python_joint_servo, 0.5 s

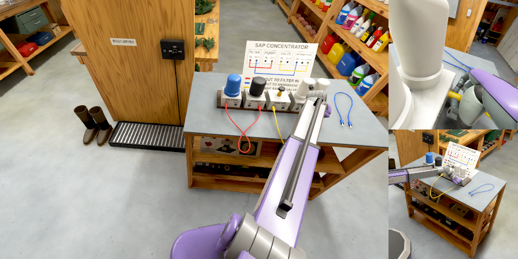R joints 44 87 242 -28 -52 80, 629 -635 889, 40 -11 -91, -27 -96 0, 0, tips 14 36 104, 19 59 103, 7 32 69, -8 29 63, -17 31 56. Torso joints 606. Base. Camera 29 157 1583, 64 -11 -76, -16 -99 0
arm.servo_j([0.771, 1.513, 0.242, -0.486, -0.903, 1.399])
arm.gripper.move(0.000)
arm.move_thumb(0.014, 0.036, 0.104)
arm.move_index(0.019, 0.059, 0.103)
arm.move_middle(0.007, 0.032, 0.069)
arm.move_ring(-0.008, 0.029, 0.063)
arm.move_little(-0.017, 0.031, 0.056)
torso.move(0.606)
base.move(0.000, 0.000, 0.000)

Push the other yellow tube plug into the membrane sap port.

arm.servo_j([0.768, 1.514, 0.240, -0.486, -0.902, 1.394])
arm.move_thumb(0.020, 0.054, 0.092)
arm.move_index(0.023, 0.042, 0.091)
arm.move_middle(0.007, 0.032, 0.070)
arm.move_little(-0.016, 0.031, 0.056)
base.move(0.000, 0.000, 0.001)
